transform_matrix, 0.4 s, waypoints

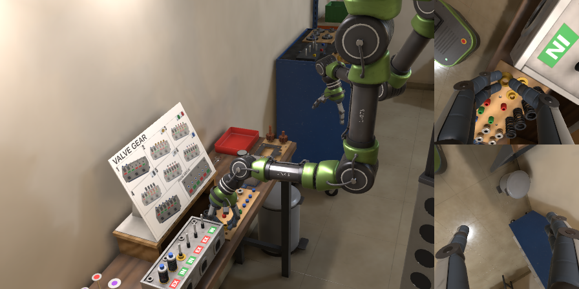R 560 -414 959, 27 -10 -96, 96 -1 27, 126, tips 0 -75 146, 12 74 147, -12 74 147. L 442 387 894, 2 2 -100, 69 72 3, 10, tips 0 12 144, 12 -16 147, -12 -15 147. Base. Camera -413 1164 1867, 64 -58 -50, -70 -71 -8
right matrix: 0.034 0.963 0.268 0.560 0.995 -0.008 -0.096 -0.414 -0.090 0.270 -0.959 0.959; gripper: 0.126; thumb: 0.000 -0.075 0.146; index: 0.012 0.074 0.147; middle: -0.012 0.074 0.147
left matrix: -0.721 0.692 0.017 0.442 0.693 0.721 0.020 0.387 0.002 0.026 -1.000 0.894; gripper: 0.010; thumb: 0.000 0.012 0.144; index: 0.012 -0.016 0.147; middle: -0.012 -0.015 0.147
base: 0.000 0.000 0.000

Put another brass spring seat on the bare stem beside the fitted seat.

right matrix: 0.028 0.965 0.260 0.559 0.996 -0.004 -0.091 -0.413 -0.086 0.261 -0.961 0.960
left matrix: -0.721 0.692 0.016 0.439 0.693 0.721 0.019 0.425 0.002 0.025 -1.000 0.988; gripper: 0.000; thumb: 0.000 0.000 0.139; index: 0.012 -0.002 0.142; middle: -0.012 -0.002 0.142
